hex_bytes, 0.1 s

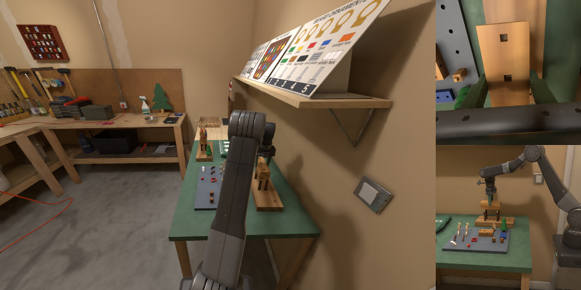R 259 507 702, 0 100 1, 100 0 -1, 58. Base. Camera 693, 0 47 88, 100 0 0

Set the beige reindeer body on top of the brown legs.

7FD81B84080080080090C800800800
